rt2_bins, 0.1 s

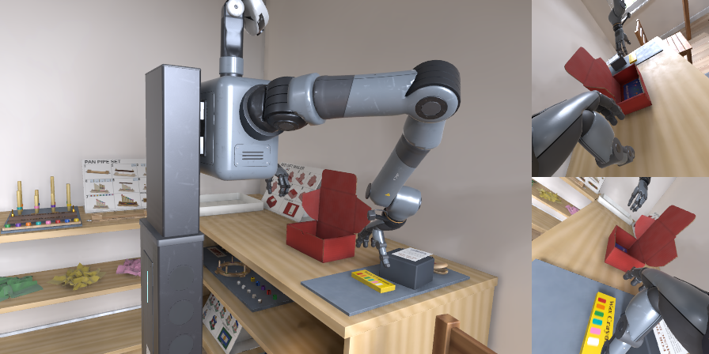R 445 -174 855, 1 2 -100, 34 94 2, 96, tips 17 -28 114, 31 123 112, 6 124 113, -20 122 112. L 462 414 947, -1 1 -100, -34 94 1, 50, tips 17 -14 123, 27 -80 124, 6 -80 125, -13 -40 67. Base. Camera -354 -895 1216, 50 86 -13, 87 -50 3

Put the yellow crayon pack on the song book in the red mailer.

0 128 129 127 129 128 121 0 128 129 128 128 128 128 128 128 127 128 128 128 128 128 128 128 128 128 122 128 128 128 128 128 128 128 128 128 128 128 128 128 128 128
